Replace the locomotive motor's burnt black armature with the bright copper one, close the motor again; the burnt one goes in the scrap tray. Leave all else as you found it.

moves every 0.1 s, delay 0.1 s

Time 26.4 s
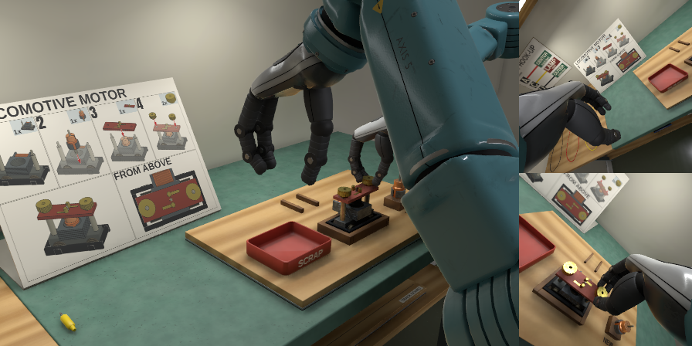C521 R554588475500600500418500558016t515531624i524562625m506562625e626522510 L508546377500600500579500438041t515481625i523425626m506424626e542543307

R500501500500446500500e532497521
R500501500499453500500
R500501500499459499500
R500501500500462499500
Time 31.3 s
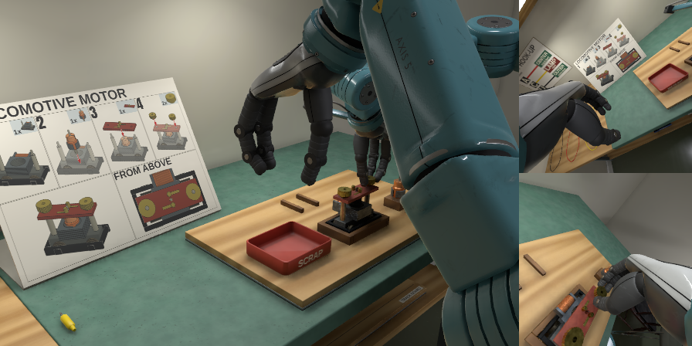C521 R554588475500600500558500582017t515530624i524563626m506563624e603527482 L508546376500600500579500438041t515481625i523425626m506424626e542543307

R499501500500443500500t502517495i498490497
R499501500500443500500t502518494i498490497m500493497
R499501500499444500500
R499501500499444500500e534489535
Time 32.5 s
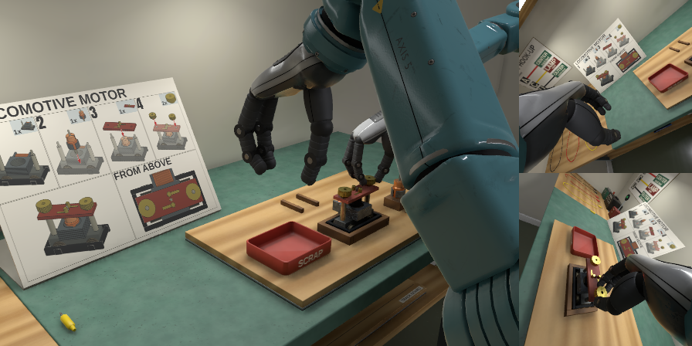C521 R554588476500600500402500482016t514530624i524562625m506562624e638521517 L508546377500600500579500438041t515481625i523425626m506424626e542543307

R499500499500466500500e497523500
R499500499500463500500e493540497
R499501500500458499500e485546490
R500501500500453499500
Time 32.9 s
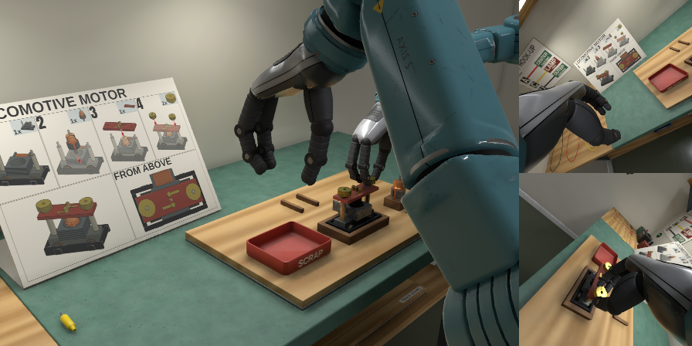C521 R553588476500600501424500435016t515530624i524562625m506562624e637530517 L508546377500600500579500438041t515481625i523425626m506424626e542543307

R500501499500448499500
R500501499500447499500
R500500499500455499500
R500500499500467499500t502514496i498492497m500495498
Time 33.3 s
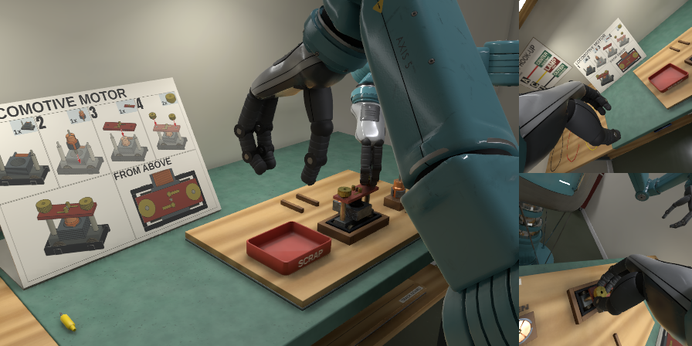C521 R553588476499600500488500401016t515530624i524562626m506562624e623539507 L508546376500600500579500439041t515481625i523425626m506424626e542543307

R500500499500482499500t501505499i499497499m500498499
R501499499501496499500t500499500i500501500m500501500
R501498499501511500500t499499500i500501500m500502500
R500497500501525500500t499499500i500502500m500502500e522500523
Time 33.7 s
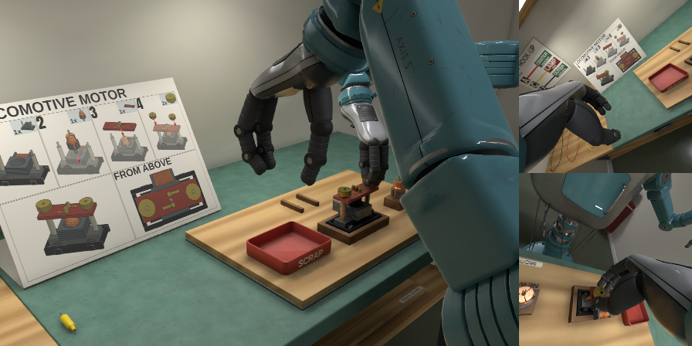C521 R553588476500600500517500401019t516528624i524563626m506562624e615538499 L508546376500600500579500438041t515481625i523425626m506424626e542543307

R500498501500540499500t500499500i500503500m500503500
R501499500500550500500t500495499i500507500m500506500
R501500500500552500500t500495500e541494529
R501500500499549501500t500497500m500504501
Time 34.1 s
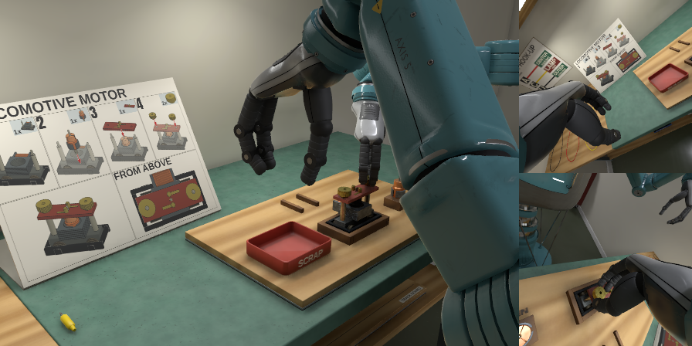C521 R553587476500600501455501411028t515525624i524569626m506568624e632538514 L508546377500600500579500438041t515481625i523425626m506424626e542543307

R500499500499546501500
R500500499499543500500
R500500500499541500500m500501500
R500500500500541500500
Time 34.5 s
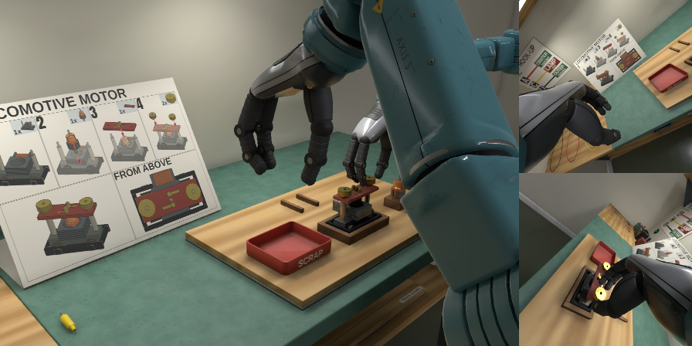C521 R554587475501600500409501458033t515523624i524571626m506570625e639532518 L508546377500600500579500438041t515481625i523425626m506424626e542543307

R500499500500543501500
R499499500500545501500
R499500500500550500500
R499500500500555500500
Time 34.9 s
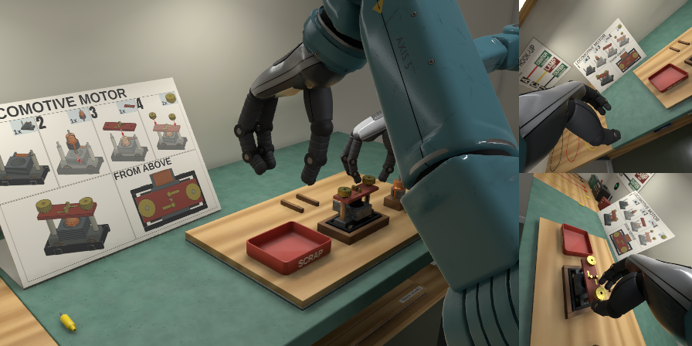C521 R554587476500600500402500522033t515523624i524571626m506571625e634533515 L508546377500600500579500438041t515481625i523425626m506424626e542543307

R499500500500557500500
R499500500501558500500e459506467
R500501500501557499500e460498464
R501501499500557499500e462482462
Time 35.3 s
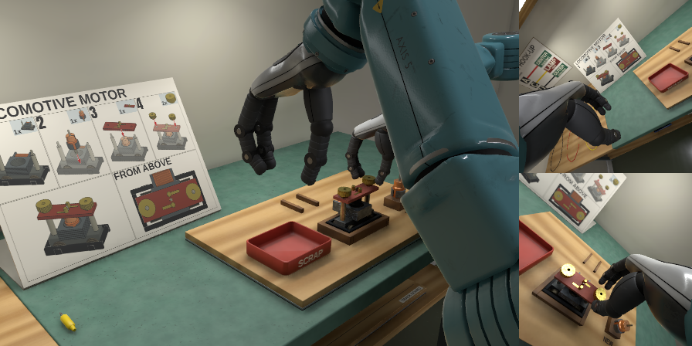C521 R553587476499600499442500582033t515523624i524571626m506571625e622535506 L508546376500600500579500438041t515481625i523425626m506424626e542543307

R501500499500557499500e466473460
R500498500501557499500e471487460
R500499500501557499500e477500462
R501502500500553499500t500503500i500495500m500496500e481499465
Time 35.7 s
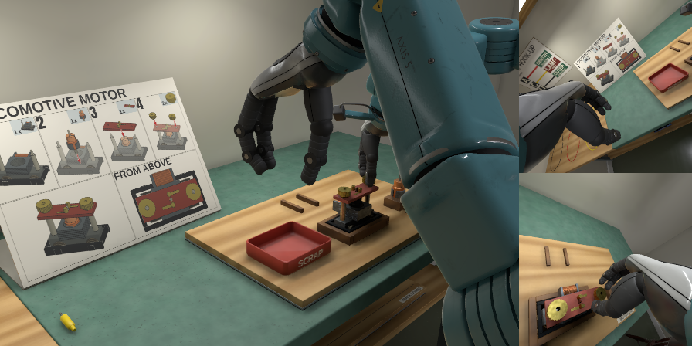C521 R553587476500600500523500597033t515523624i524571626m506571625e608528490 L508546376500600500579500439041t515481625i523425626m506424626e542543307

R500502500500542500500t500504500i500494500m500495500e486496471
R499501499501529501500t500504500i500494500m500495500
R500501500500514500500t500504500i499495500m500495500e496499490
R500501500500504500500t500503500m500496500
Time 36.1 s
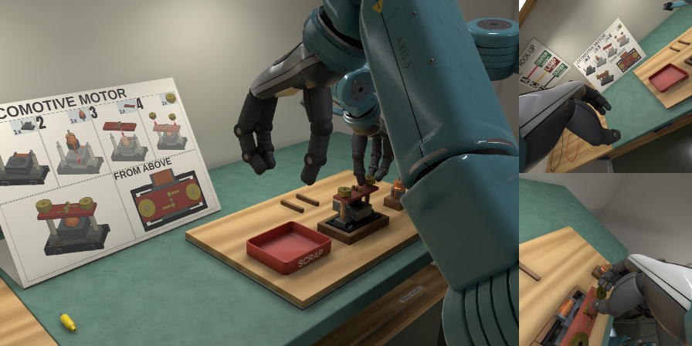C521 R553587475500600500577500564024t515526624i524565626m506567625e602528477 L508546376500600500579500438041t515481625i523425626m506424626e542543307

Rt500503500i500499499m500497500
Rt500501500i500497499m500499500
R500500500500496500500t500508498i499493498m500496498
R500501500500486500500t501515495i498490497m499492496e504501510
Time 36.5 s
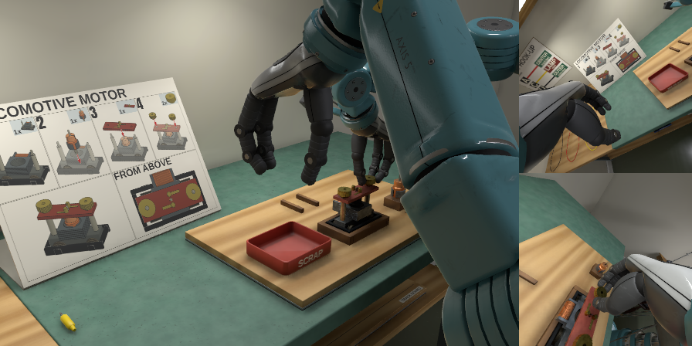C521 R553588476500600500579500561020t515529624i524564625m506564626e601528476 L508546377500600500579500438041t515481625i523425626m506424626e542543307

R500501500500473500500t501517494i498490497m499491496
R500501500500458500500t501511497i499492498m500494498e513499527
R500500500499448499500t500513497i499491498m500494498e519501534
R500500500499444500500t501515495i499491497m500493497
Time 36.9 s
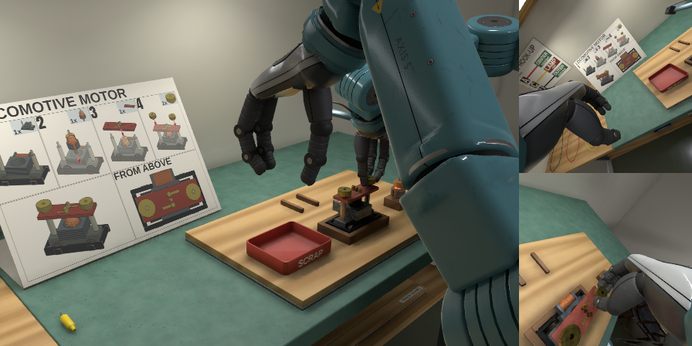C521 R553588476500600500550500587017t516530624i524562625m506563625e604527484 L508546376500600500579500438041t515481625i523425626m506424626e542543307

R500501500500443500500t501517495i498490497m500492497
R500500500500444500500i498491497
R500500500500444500500
R500501500500444500500e535492534
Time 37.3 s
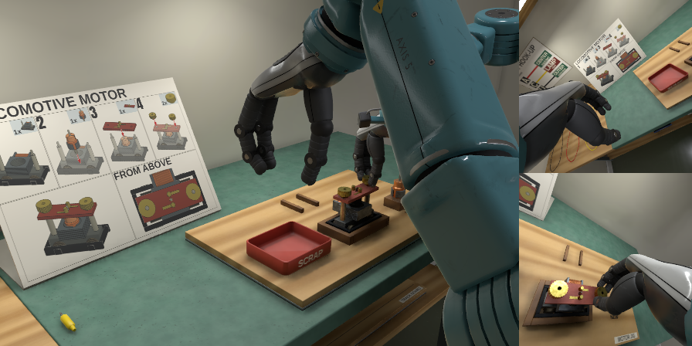C521 R553588476500600500468500595016t516530624i524561625m506562625e615524499 L508546376500600500579500438041t515481625i523425626m506424626e542543307

R500501500500444499500
R500500500499443499500e537495527
R500501500499446500500
R500501500499453500500
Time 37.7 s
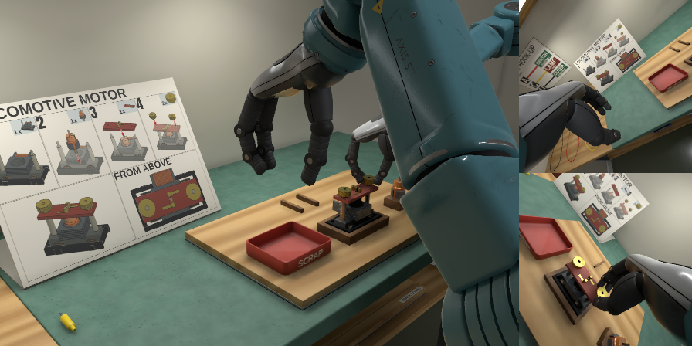C521 R554588475501600501404500529016t516530624i524562625m506562625e633521515 L508546377500600500579500438041t515481625i523425626m506424626e542543307

R500501500499459500500e514496507
R500501500499462500500
R500500500500464500500
R499500500500466500500e500519502
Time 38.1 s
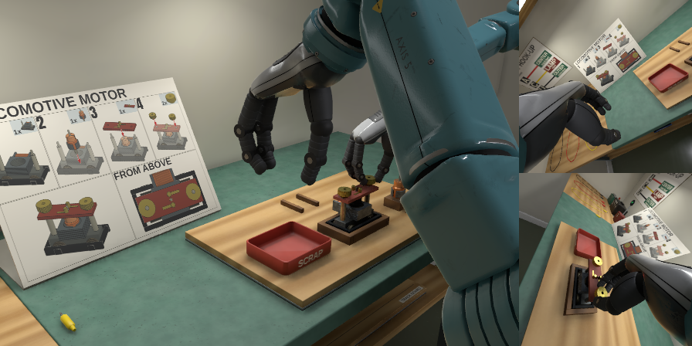C521 R554588475500600500403500475016t516530624i524561625m506562625e637520517 L508546377500600500579500438041t515481625i523425626m506424626e542543307

R499500500500465500500e497535500
R499500500500460500500e491547494
R499501500500455500500e480541486
R500501500500451500500
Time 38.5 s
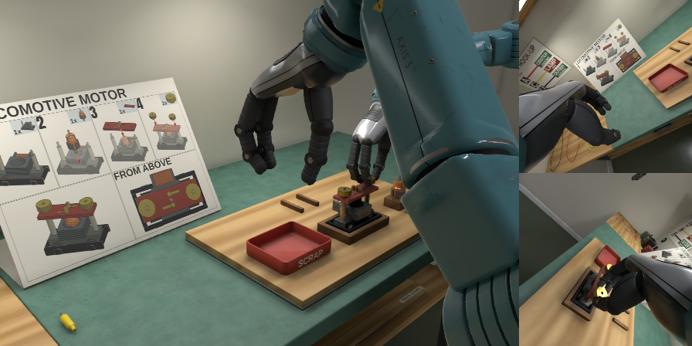C521 R553588476500600500430500429017t516530624i524561625m506562625e636533516 L508546377500600500579500438041t515481625i523425626m506424626e542543307

R499501500500446500500t499517494m500494497
R499500499500450500500
R500500499500460500500
R500500499501475500500t499509498i499496499m500497499
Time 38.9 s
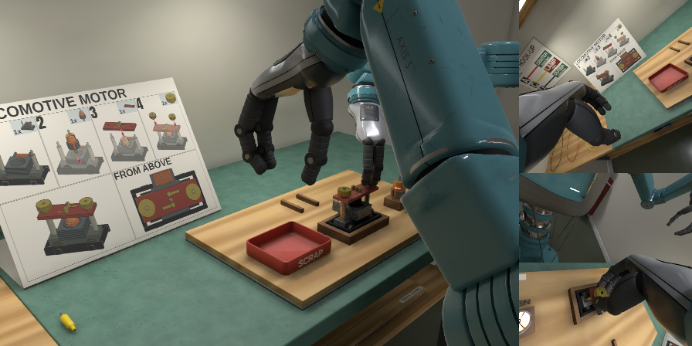C521 R553588476499600499503499400017t516530624i524561625m506562624e618539502 L508546377500600500579500438041t515481625i523425626m506424626e542543307

Rt500500501i500499500m500499500
R500499499501504499500t500499500i500501500m500501500
R500497500501517499500t500499500i500502500m500502500e513498514
R500498501501532499500t500499499i500503500m500503500
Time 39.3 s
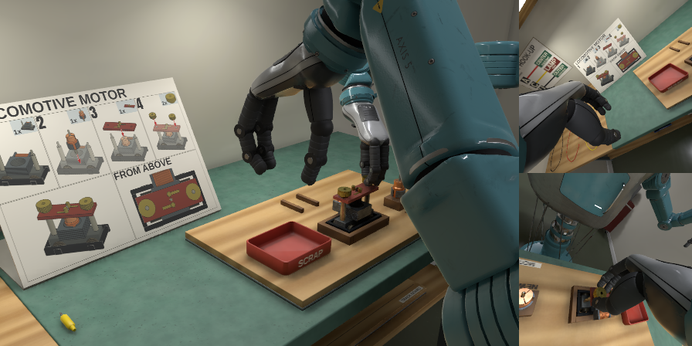C521 R553587475500600499511499401021t516527625i524563626m506563625e618538502 L508546376500600500579500438041t515481625i523425626m506424626e542543307

R500499501501546500500t500499500i500503500m500503500
R501500500500552500500t500495500i500507500m500506500e543497533
R501499500499550500500t499496500
R500499500500547500500m500504501
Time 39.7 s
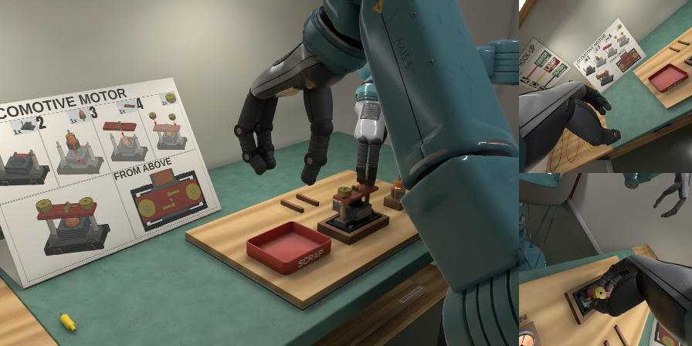C521 R553587476500600501455501411026t516525624i524567626m506567625e631538512 L508546377500600500579500438041t515481625i523425626m506424626e542543307

R500500500500544501500
R501500499499542501500
R501500499499541500500
R500499500499542500500
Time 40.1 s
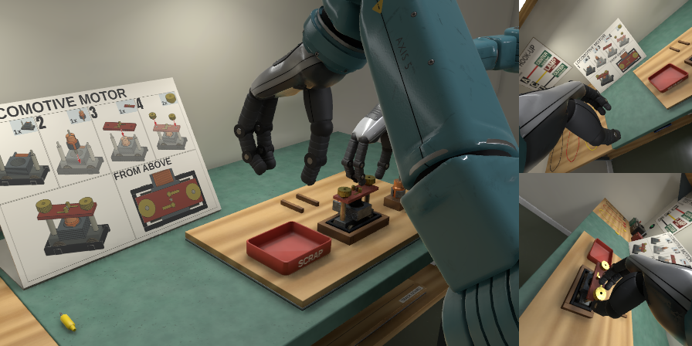C521 R554587475500600500406501465033t515523624i524571626m506571626e639531518 L508546377500600500579500438041t515481625i523425626m506424626e542543307

R499500500500544500500
R499500500500548500500
R499500500500553500500
R499500500501556500500
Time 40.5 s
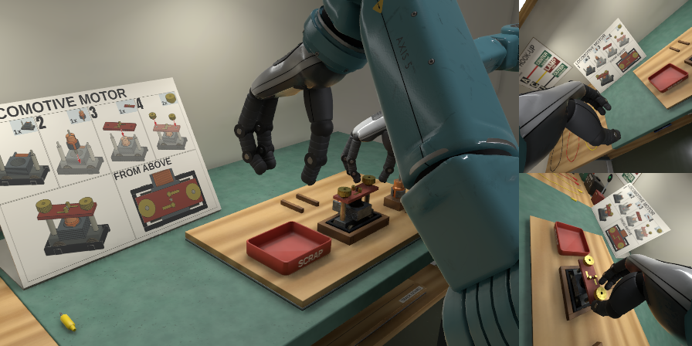C521 R554587475501600499405501532033t515523624i524571626m506571626e632533514 L508546377500600500579500438041t515481625i523425626m506424626e542543307

R499500500501557500500
R500500499500557500500e460502466
R501501499500557499500e461484463
R501500500501557498500e463469459
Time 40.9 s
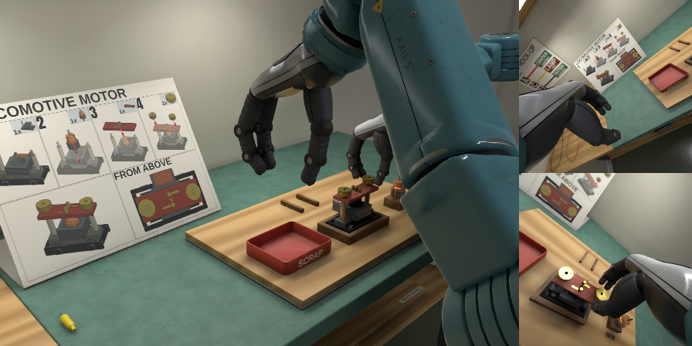C521 R553587475499600499460501592033t515523624i524571626m506571626e616532500 L508546377500600500579500438041t515481625i523425626m506424626e542543307

R500499500501557499500e468475458
R499499500501558500500
R500500500501557500500t500501500i500498500m500498500e480507464
R501502500500548499500t500505500i500494500m500494500e485502469
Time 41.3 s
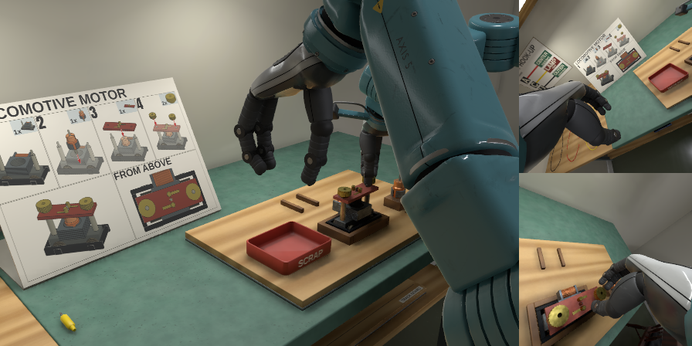C521 R553587476499600500534500594033t515523624i524571626m506571626e606527487 L508546376500600500579500438041t515481625i523425626m506424626e542543307

R500501500500536500500e489498476
R500501500500521500500t500504500i500494500m500494500
R500500500500508500500t500504500i500496500
hold
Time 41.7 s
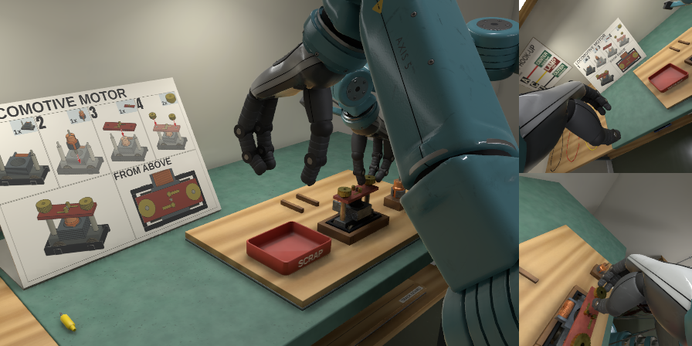C521 R553587475500600500579500562022t516527624i524565626m506565626e601528477 L508546376500600500579500438041t515481625i523425626m506424626e542543307

hold
R500501500500488500500t500507498i499495498m500495498
R500502500500474500500t501514496i498491497m500491496e506499516
R500501500500461500500t501518494i498489496m499490495e512500525
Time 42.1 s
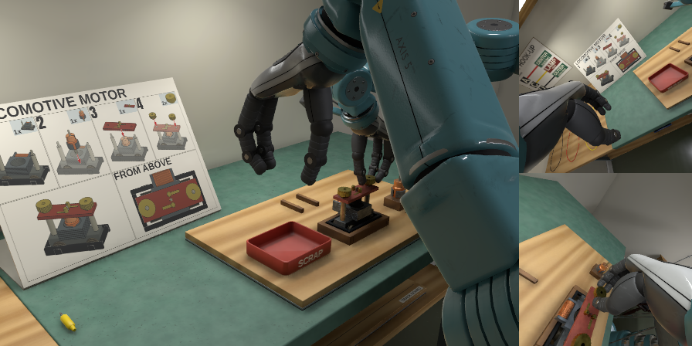C521 R554588475500600500575500566019t516529624i524563626m506563626e602528478 L508546376500600500579500438041t515481625i523425626m506424626e542543307

R499501500500451500500m499491496
R499500500500446500500e519481531
R499500500500445500500t501516495
R500501500499445500500
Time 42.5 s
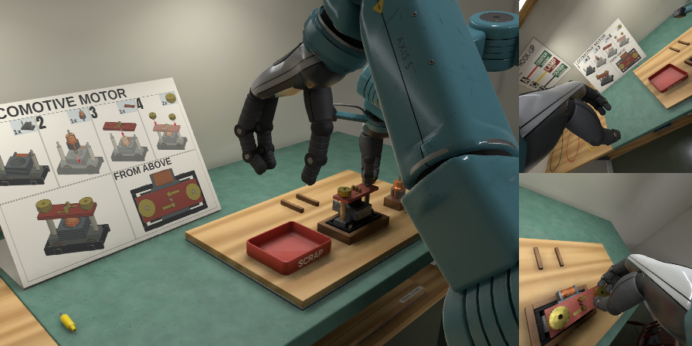C521 R553588476500600500506500600016t515530624i524562625m505562625e610522493 L508546377500600500579500438041t515481625i523425626m506424626e542543307

R500500500499446500500
R500500500500456500500
R500500499500469500500
R500499499500484500500
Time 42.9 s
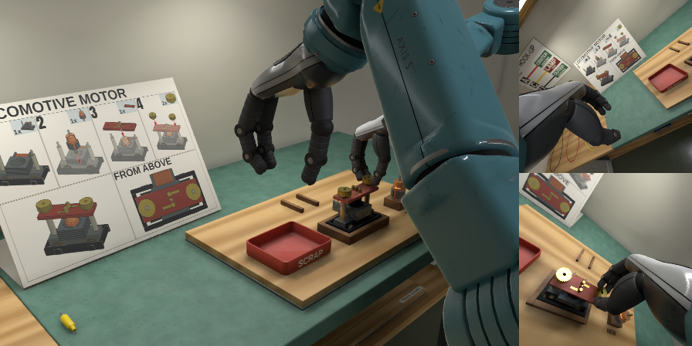C521 R554588476500600500439500579016t515530624i524562625m505561625e621519505 L508546377500600500579500438041t515481625i523425626m506424626e542543307

R500497500499495500500
R499496500
R499496500500500500500
hold
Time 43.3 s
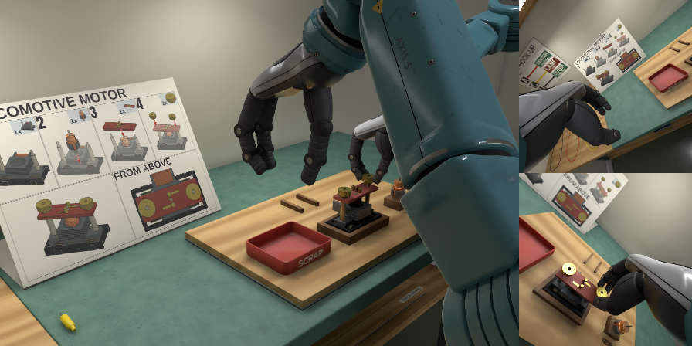C521 R553587475500600500432500573016t515530624i524562625m505561625e622519506 L508546376500600500579500438041t515481625i523425626m506424626e542543307

R501499500
hold
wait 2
R499498503
R499495508
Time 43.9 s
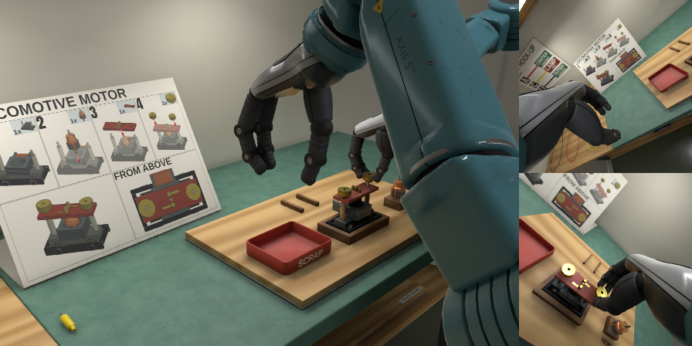C521 R554586476500600500432500573016t515530624i524562625m505561625e623518506 L508546376500600500579500438041t515481625i523425626m506424626e542543307

R497494520
R495496532
R494503541e515502512
R494513544e514505511
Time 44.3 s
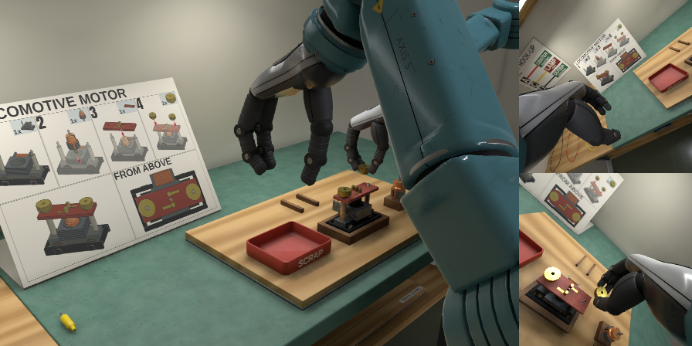C521 R552584486500600500432500573016t515530624i524562625m505561625e628518510 L508546376500600500579500438041t515481625i523425626m506424626e542543307

R495524538
R496534529
R498537519
R499535510
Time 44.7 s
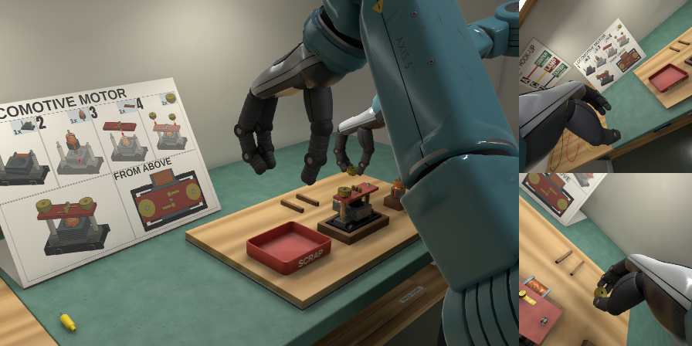C521 R550596501500600500432500573016t515530624i524562625m505561625e630526513 L508546376500600500579500438041t515481625i523425626m506424626e542543307

R499528504t502517494m501493497
R500520501e497509498
R500512500
R500506500
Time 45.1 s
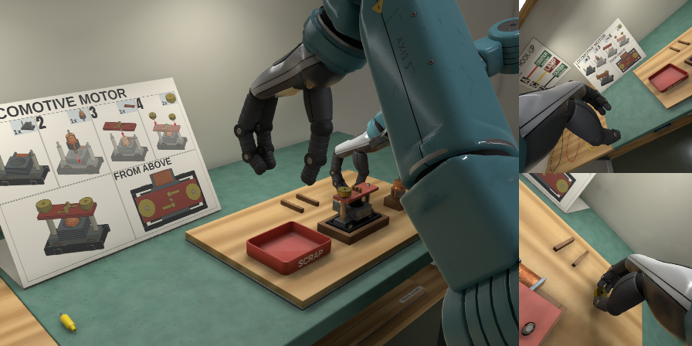C521 R549606503500600500432500573017t515530624i524562625m506562625e629531512 L508546377500600500579500438041t515481625i523425626m506424626e542543307

hold
hold
hold
Rt501509498i499495499m500496499 L503502507500504500500e502493495
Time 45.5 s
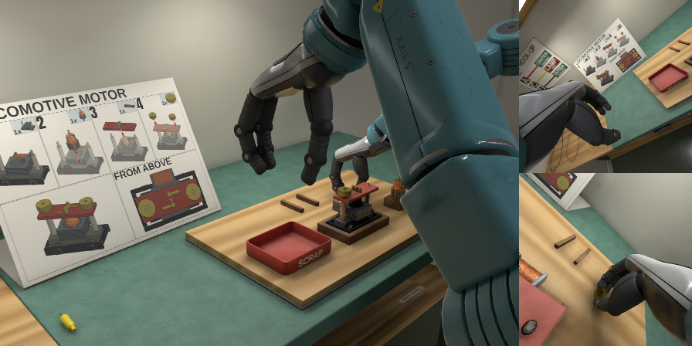C521 R549608503500600500432500573017t515530623i524562625m507562625e629531512 L508546376500600500579500438041t515481625i523425626m506424626e542543307

Rt500499500i500499500m500499500 L506505515500510500500e502486494
Ri500501500m500501500 L510510527500517500500e496492503
Rt500499500i500502500m500502500 L514513538500523500500e486508520
Rt500499500i500502500m500502500 L517515545501528500500
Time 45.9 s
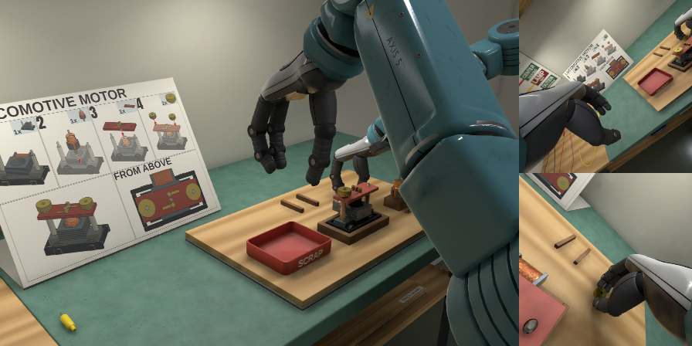C521 R549608503500600500432500573021t515528624i524564625m507563625e629531512 L512550387500600499562499422041t515481625i523425626m506424626e539541309

R499499500t500498500i500503500m500503500 L518516548501530500500
R500493500t500491500i500509500m500509500 L518517548501530500500
R501486500t500491500i500509500m500510500 L518516548500530500500
R505476500t500494500i500507500 L519516547500530500500
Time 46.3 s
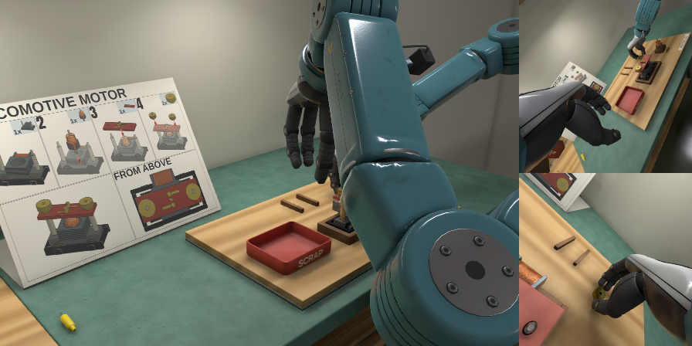C521 R550605502500600500432500573036t515521624i524572625m507572625e629530512 L519557408500600500522500402041t515481625i523425626m506424626e532552328

R510467501 L519516547501530500500
R517462501e518476510 L518517547501530500500
R523461502e524472511 L518517548500530500500
R531465503 L519517548500530500500
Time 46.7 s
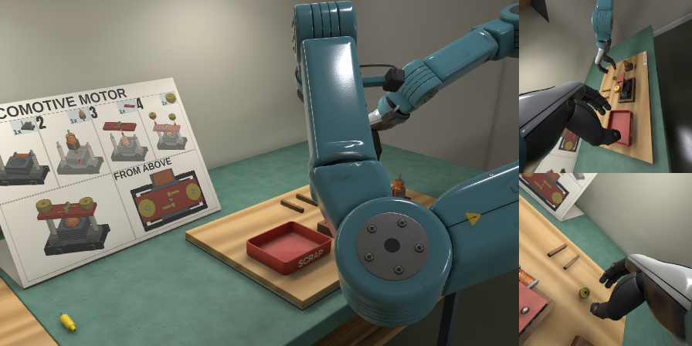C521 R556589503499600500432499573041t515519624i524575625m507575625e637520516 L527564429500600500476500403041t515481625i523425626m506424626e528557349

R539471503 L519516547501530500500
R544478503 L519516547501529500500
R547482503 L518516547500529500500
R546485504 L517516545500528501500
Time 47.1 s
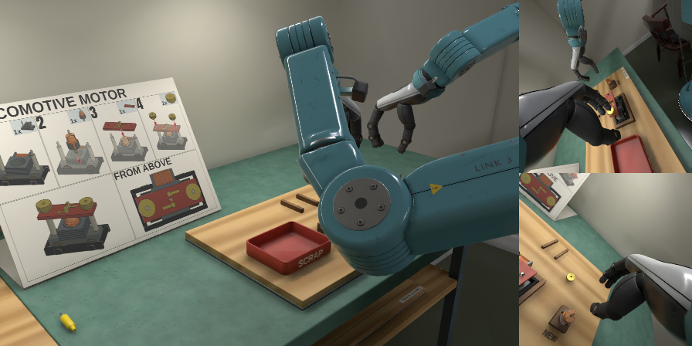C521 R574579504499600500432499573041t515519624i524575625m507575625e654514522 L535572449501600499437500423041t515481625i523425626m506424626e531557373

R542486504 L516516541501526501500
R532489502e533496503 L512516530501519500500
R520493501e521495501 L507514519501512500500e508494521
R509497500 L502510509501506501500e502494507
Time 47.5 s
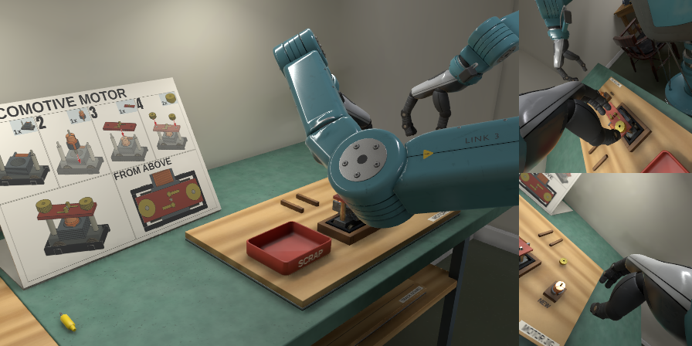C521 R588574506499600500432499573041t515519624i524575625m507575625e667513524 L540578462501600499417500444041t515481625i523425626m506424626e535554387

L500506502e498496499
hold
L500501500
hold
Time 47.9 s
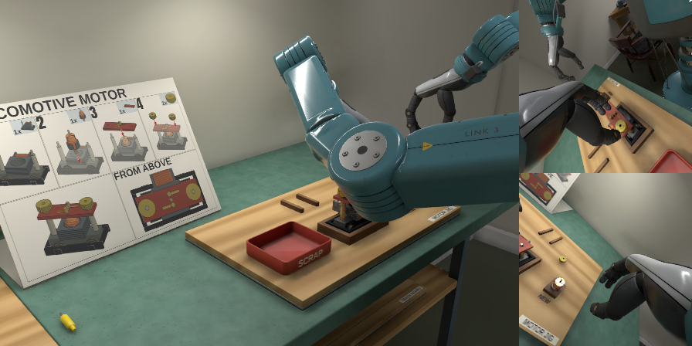C521 R589574506500600500432500573041t515519624i524575625m507575625e669513524 L541580464500600500416500446041t515481625i523425626m506424626e535553389

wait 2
L499503499t501497500i500502500m500501500
L498506497t501488498i500506499m500505499
L497509496t500497500i500503500m500503500
L497512496t500492499i500505499m500504499
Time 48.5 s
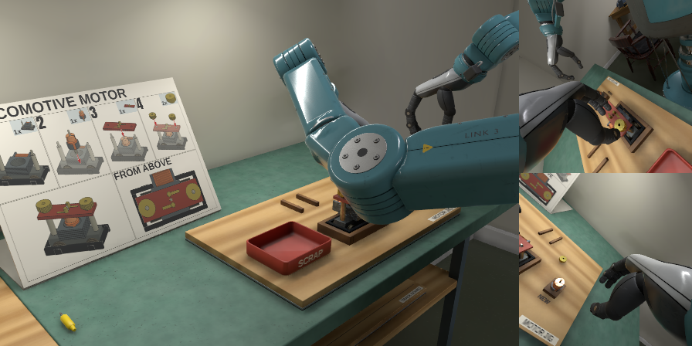C521 R589574506500600500432500573041t515519624i524575625m507575625e669513524 L540582463500600500416500446031t515475624i523428625m506427625e535554388

L499513498t500504500i500499500m500501500
L500512500t500504500
L500509500m500499500
L500506500t500499500i500502500m500502500
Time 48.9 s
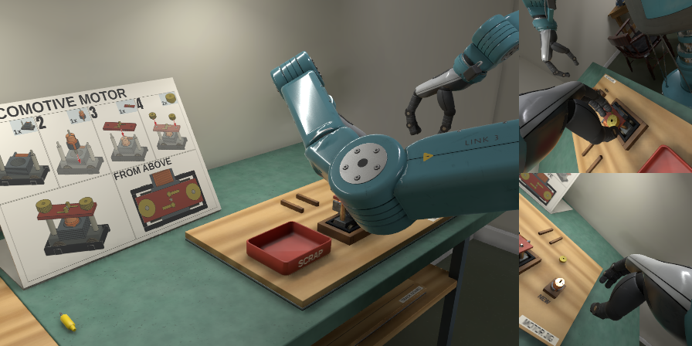C521 R589574506500600500432500573041t515519624i524575625m507575625e669513524 L539587462500600500416500446033t515477624i523428625m506429625e535556387

L500504500t500496500i500504500m500504500
Li500504500
Lt500497500i500504500m500504500
Lt500497500i500504500m500504500
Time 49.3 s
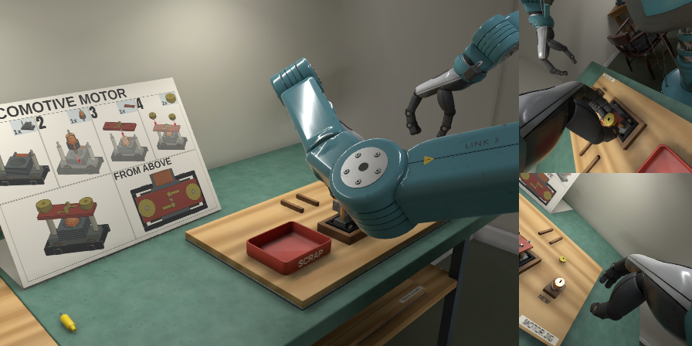C521 R589574506500600500432500573041t515519624i524575625m507575625e669513524 L539588462500600500416500446027t515474624i523432625m506432625e536557387

Li500504500m500504500
Lt500497500i500505500m500504500
L500501500t500497500i501500500m500499500
Lt500499500i500499500m500499500
